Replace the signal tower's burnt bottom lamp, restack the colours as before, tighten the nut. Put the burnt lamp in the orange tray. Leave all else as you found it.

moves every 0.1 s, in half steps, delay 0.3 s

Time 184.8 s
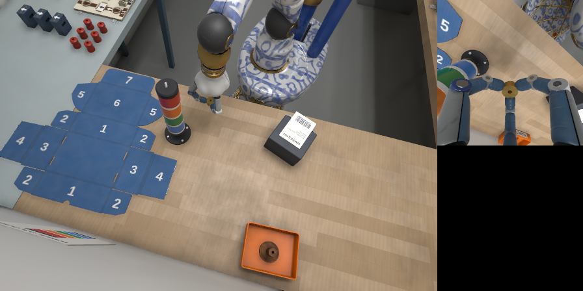C566 R500643348500600500599500485021t500481632i516509632m485509632e544553412

R463400484503456500500
R450414478503454500500
R428440468501454499500i491497495m507496495
R415464465500456500500
R424486467500466500500
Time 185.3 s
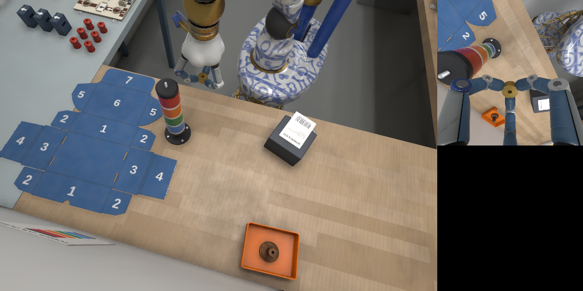C566 R494615346500600500597500523021t500481632i516509632m485509632e543553412

R444498475500478500500
R468502487501488501500
R489502495
hold
hold
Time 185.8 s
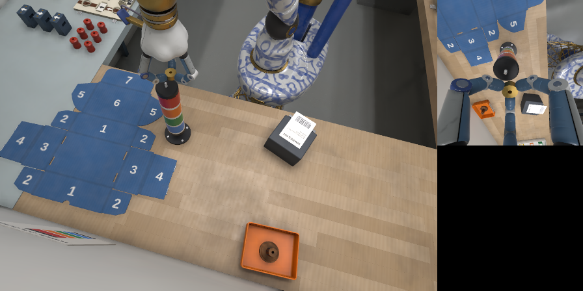C566 R476606338501600500584500554021t500481632i516509632m485509632e526562400

R493510504499500501500
R489520506
R492526506499500501500
R494526503
R499518501
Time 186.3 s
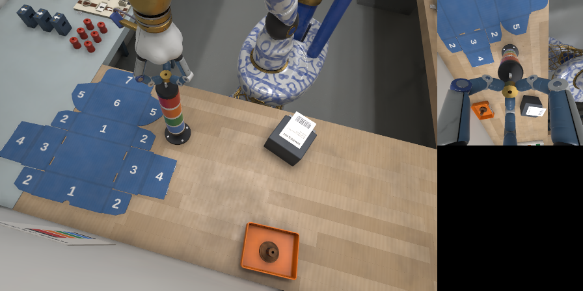C566 R474607338500600500583500555021t500481632i516509632m485509632e525562399

R500512500
R500508500
R500502500
hold
hold
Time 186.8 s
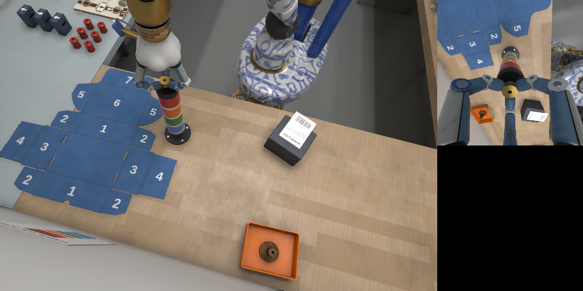C566 R473612338499600500583501555021t500481632i516509632m485509632e526562401

R500504500
R500506500
R500508500
R500506500501504501500
R500504500500516500500
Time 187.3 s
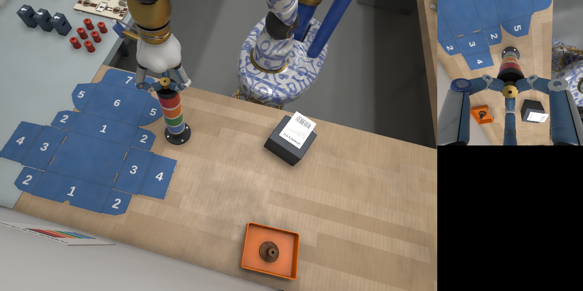C566 R473613338499600500583501555021t500481632i516509632m485509632e526561401

R500502500500536500500
R500500500499570501500
R500500500499602501500
R500500500499616501500
R500500500499620501500
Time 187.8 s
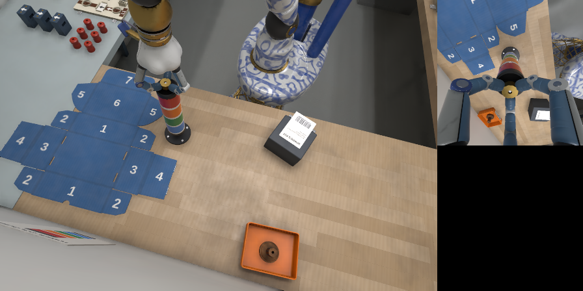C566 R473614338499600500592501538021t500481632i516509632m485509631e526561400

R499500501499620501500
R499500501497620500500
R500500500497620500500
R500500500500620500500
R500500500500620500500
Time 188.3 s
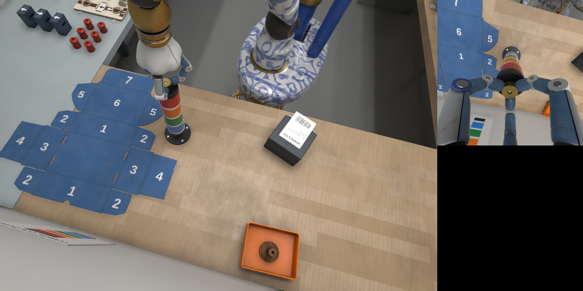C566 R473614338499600501578502438021t500481632i516509631m485509631e528561398

R501500501499620501500
R501500501499620501500
R501500501497620500500
R500500500497620500500
R501500501499622501500
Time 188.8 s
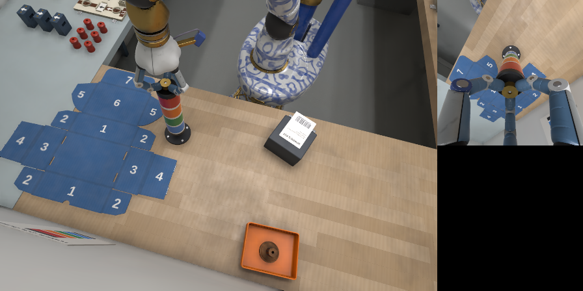C566 R473614338501600501480501402021t500481632i516509631m485509631e530562395

R501500501500622500500
R501500501499620501500
R500500500499620501500
R500500500499620501500
R500500500497620500500
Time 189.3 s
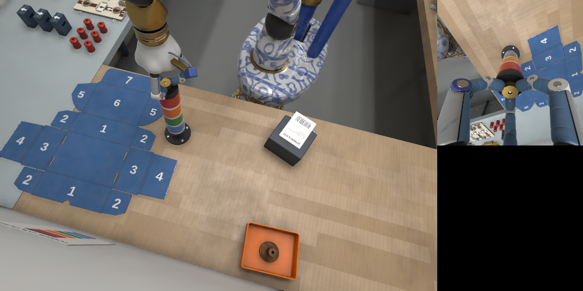C566 R473615338502600500404502474021t500482631i516509631m485509631e532562393

R501500501497620500500
R500500500500620500500
R500500500500620500500i491497495
R500500500499620501500
R500500500499620501500
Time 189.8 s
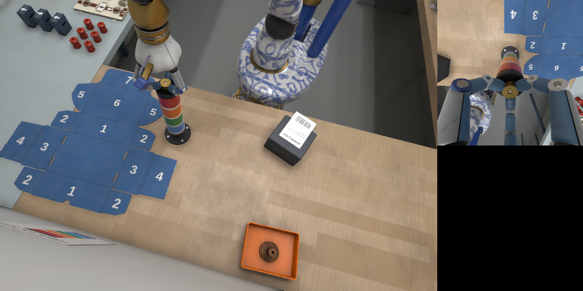C566 R473615338501600498433502574020t500481631i516509632m485509631e535562392

R500500500500620500500
R499500501500612500500
R499500501500572500500
hold
R499500501500504500500
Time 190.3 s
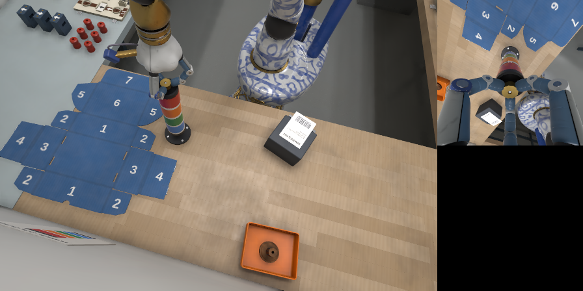C566 R473615338499600499535501594020t500481632i516509631m485509631e538562389

hold
Rt500504498i493498497m506497497
Rt500501499i498499499m502499499
R499500501500494500500t500499500i501500500m499500500
R499500501500482500500t500499500i501501500m499500500
R499500501500464500500t500498500i502501500m499501500
R499500501500430500500t500498500i502501500m499502500
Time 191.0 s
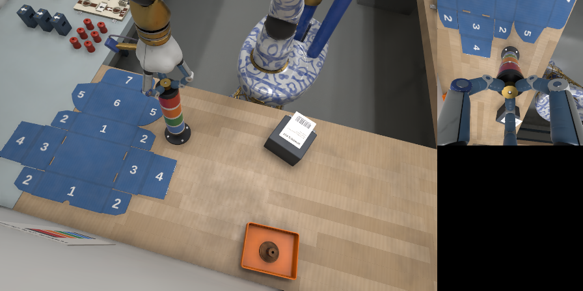C566 R473615338499600499554501584021t500481632i516509632m484509632e538563388

R500500500500400500500t500496500i503502500m498503500
R500500500500386500500
R500500500500382500500i502501500m498501500
R500500500500382500500i502501500m498500500
R500500500503382500500t500500501i502501501
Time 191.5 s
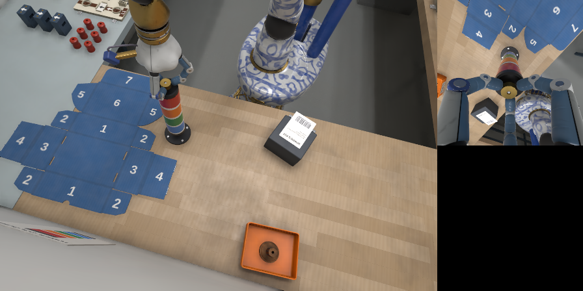C566 R473615338499600499508501600028t500477632i518511632m482511632e537562389

R500498500503382500500m499500501
R499500499501382499500
R500500500500382497500
R500500500501382499500
R500498500500382500500
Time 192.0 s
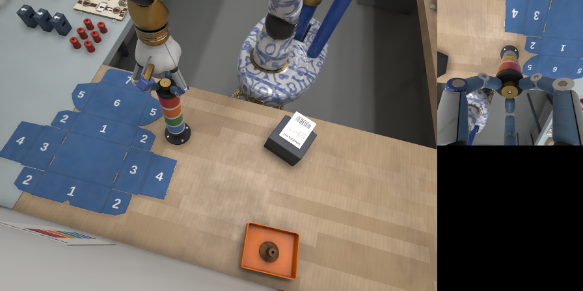C566 R473615338500600499416501554033t500475633i521513632m479512632e534562392

R500500500500382500500
R500500500501382499500
R500500500503382500500
R500500500501382499500
R501500499501382499500
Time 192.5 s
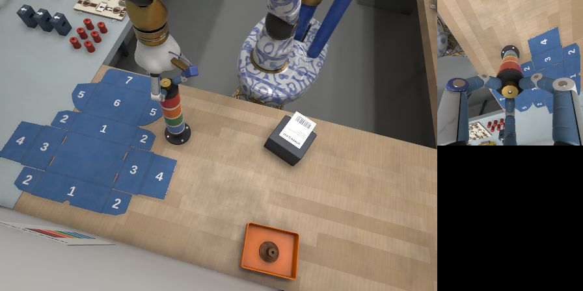C566 R473615338501600500413501451033t500475633i521513633m479512633e531562394

R499500499501382499500
R500500500501382499500
R500500500500382500500
R500498500500382500500
R500498500503382500500
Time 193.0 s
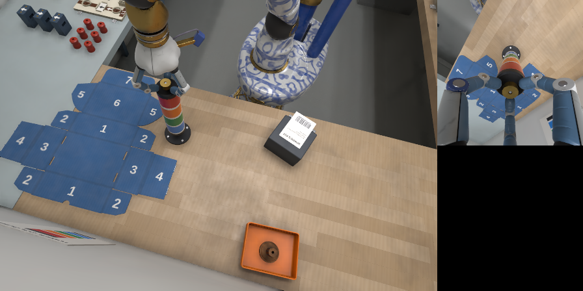C566 R473615338501600501503501400033t500475633i521513633m479512633e529562396

R501500499503382500500
R501500499501382499500
R501500501501382499500
R499500501500382500500
R500500500500390500500
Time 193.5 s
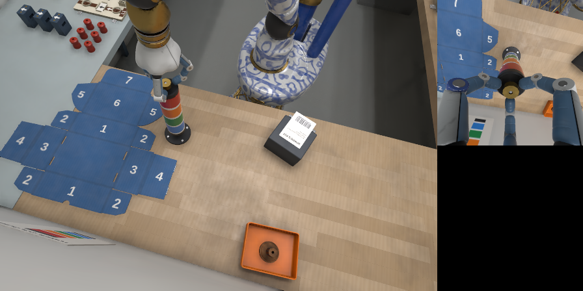C566 R473615338499600502590501455033t500475633i521513633m479512633e527562398

R500500500500430500500
hold
hold
hold
R500500500500502500500t500505500i496497500m505497500
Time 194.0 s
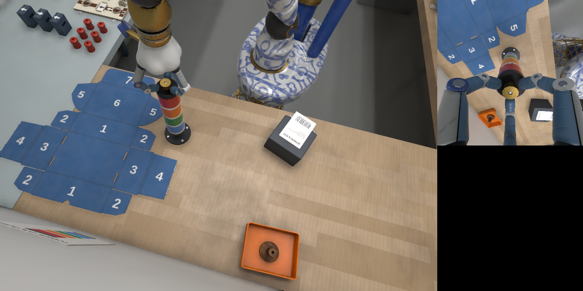C566 R473615338499600500589501546033t500475633i521513633m479512633e526561401

R501500501500504500500
R500498503500508500500t500505500i496497500m505497500
R499498501500512500500t500503500i495497500m505497500
R500500500500524500500t500499500i495498500m501500500
R500500500500544500500t500499499i499500499m502499498
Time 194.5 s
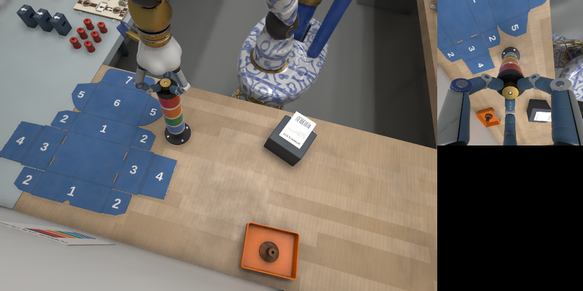C566 R473615338499600500589501546025t500480633i518510633m483510633e526561401

R500500500500574500500t500502498i496498497m505497496
R500500500499600501500t500505497i494497495m508495495
R500500500499614501500t500505497i493496495
R499498501499616501500t500505497i492496495m508494494
R497498500499616501500i491497495m509494494
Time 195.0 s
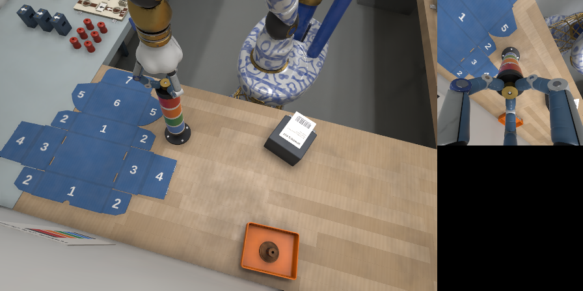C566 R473615338499600501600501504022t500480632i516509633m484510633e526561400

R499498501499618501500m509493494
R499498501497618500500
R499498501497616500500
R499498501499616499500
R499498501500616500500
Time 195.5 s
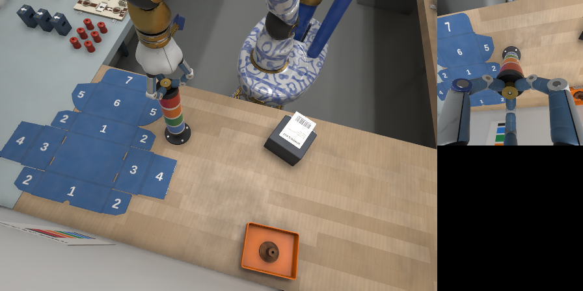C566 R473615338499600502552502415020t500481632i516508632m485510632e528562397

R499498501499616501500
R500498503499616501500
R500498503497616500500
R499498501497618500500
R500498503499618501500
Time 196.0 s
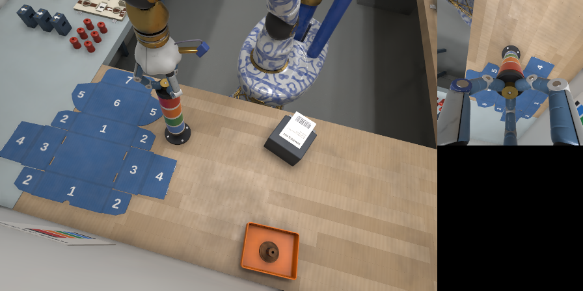C566 R473615338501600501451501413020t500481632i516508632m485510632e530562395

R500498503500616500500
R500498503499616499500
R500498503499616501500
R500498503499616501500
R500498503499616501500
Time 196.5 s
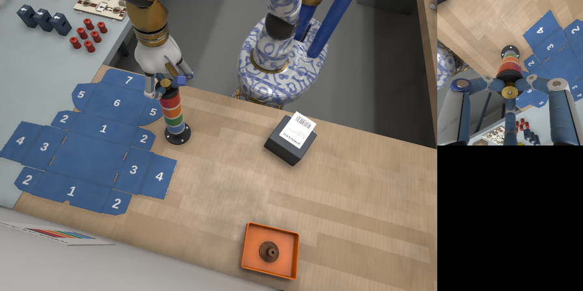C566 R473615338502600500400502501020t500481632i516508632m485510632e532562393

R499498501499618501500
R500498500499618501500
R501498501499616501500
R500498500499616501500
R499498501500616500500
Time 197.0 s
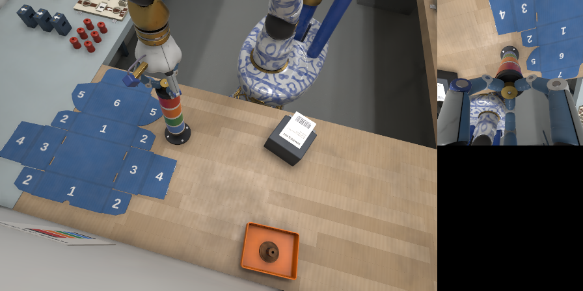C566 R473615338500600499453501588020t500481632i516508632m485509632e535562391

R499498501499608499500
R499498501500570500500
hold
R499498501500504500500
hold
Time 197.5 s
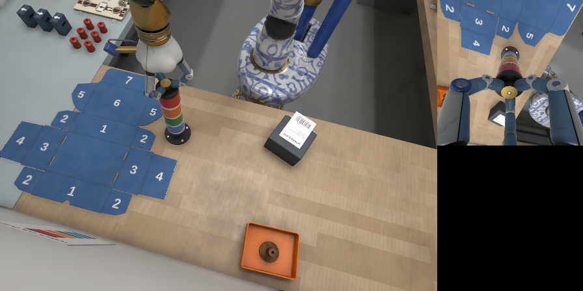C566 R473615338499600499549501587020t500481632i515508632m485509633e538562388

Rt500505498i494498497m507496496
Rt500502499i498499499m503499499
R499498501500494500500t500499500i501500500m500501500
R499500501500480500500t500498500i501501500m499501500
R499500501500462500500i501501499m499501499
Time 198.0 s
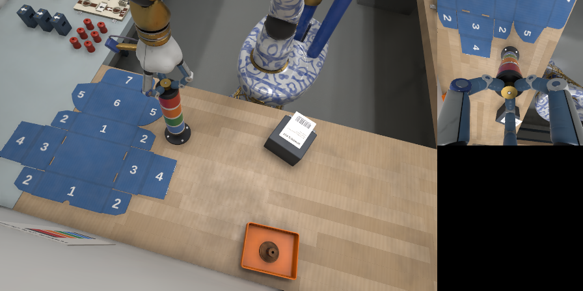C566 R473615338499600499554501584021t500481632i516508632m485509633e538562388

R500500500500430500500t500498499i502501499m499501499
R500500500500400500500t500496500i505503500m496503500
R500500500500386500500t500496500m495503500
R500500500500382500500t500498501m497502500
R500500500500382500500i501502500m498501500
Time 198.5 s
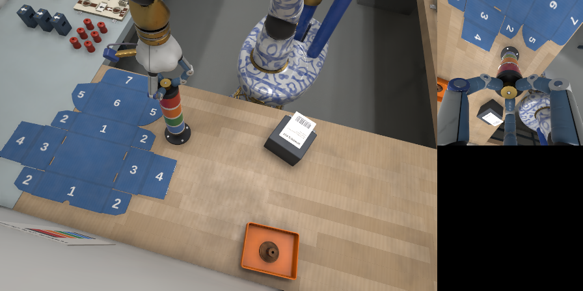C566 R473615338499600499518501598026t500478632i518509632m482510632e537562389

R500498500501382499500
R500498500503382500500
R499500499500382500500
R500500500500382500500
R500500500501382499500
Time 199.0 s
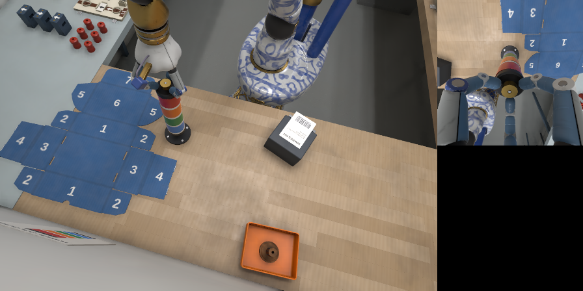C566 R473615339501600499422501562034t500475633i521512632m478513632e534562392

R500500500501382499500
R500500500501382499500
R500500500501382499500
R501500499501382499500
R500500500500382500500
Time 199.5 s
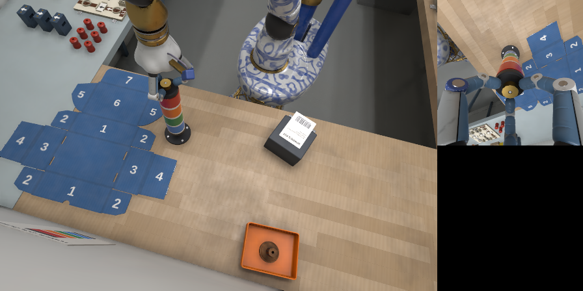C566 R473615338502600500408501460034t500475633i521513632m478513632e532562394

R500498500500382500500
R500500500503382500500
R500500500503382500500
R500500500501382499500
R500500500501382499500
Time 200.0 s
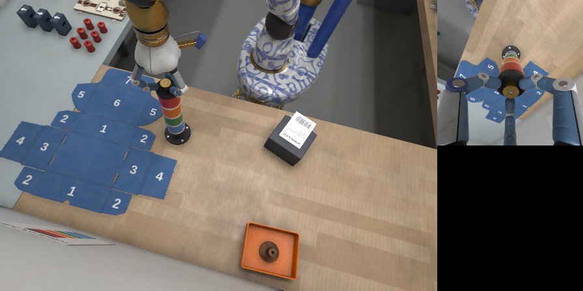C566 R473615338501600501492501400034t500475633i521513632m478513632e529562396

R500500500501382499500
R500500500500382500500
R501500499500382500500
R500500500503382500500
R500500500503384500500
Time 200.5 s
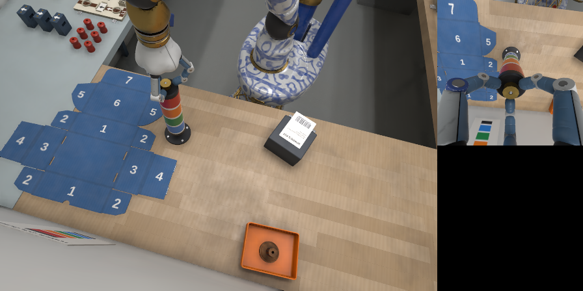C566 R473615339500600501585501447034t500475633i521513632m478513632e527562398

R500500500501390499500
R500500500500430500500m500500501
R500500500500474500500
Rm501500501
hold
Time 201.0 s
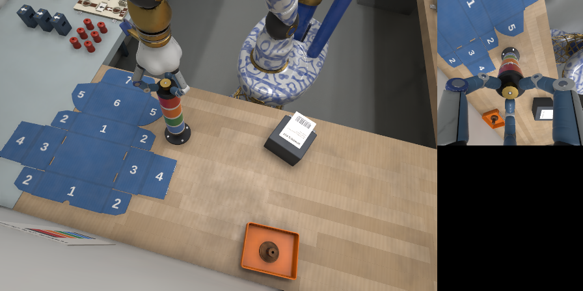C566 R473615338499600500590501544034t500475633i521513632m478512632e525562401

Rt500503500i498499501m502499501
R500500500500502500500t500505500i496497500m504498500
R500500500500504500500t500505500m504498500
R500502500500506500500t500504500i496497500m505497500
R500500500500512500500t500503500i496498500m504498500
R499500501499526501500t500499500i496498500m499500500
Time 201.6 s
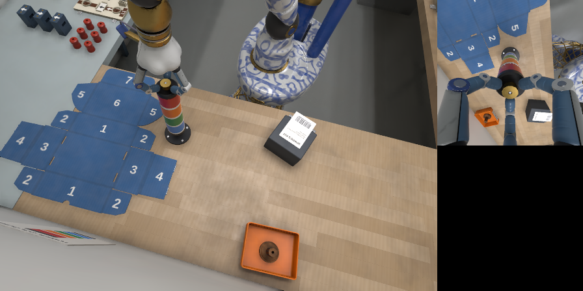C566 R473615338499600500588501548029t500477633i520512633m480511633e525561401

R499502501499544501500t500501498i497499498m503498498
R500502500500574500500t500504497i494497496m506495496
R499500499500600500500t500506496i492496494m510493494
R499500499499614501500
R499500499499616501500m508494495
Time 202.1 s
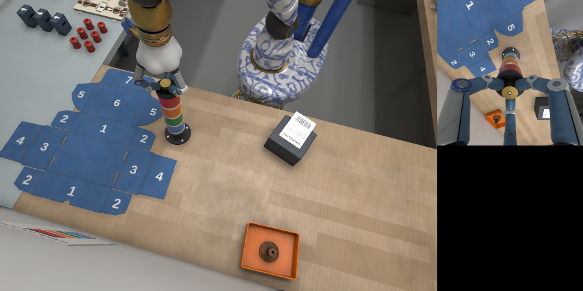C566 R473615339498600500596502530023t500480633i516509633m483511633e526561401

R497498500499616501500i492497495
R499498501499616501500
R499498501499618501500m507493495
R499498501497618500500
R499500501497616500500
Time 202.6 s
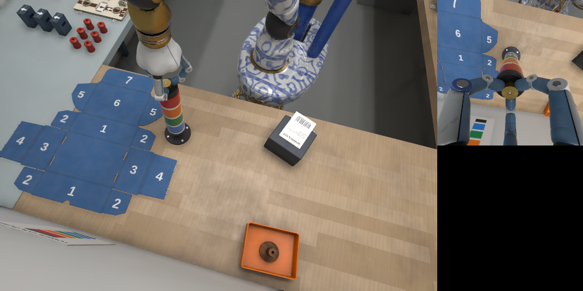C566 R473615338499600501577501436021t500481632i516508632m485510632e528562398

R499498501500616500500
R499498501500618500500
R499498501499616501500
R497498503497616500500
R497498503497618500500
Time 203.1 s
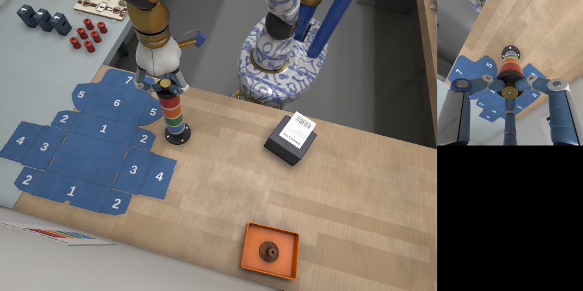C566 R473615338501600501481501402021t500481632i516508632m484509632e529562395

R499498504499618501500
R500498503499616501500
R500498503497616500500
R500498503497618500500
R500498503500618500500
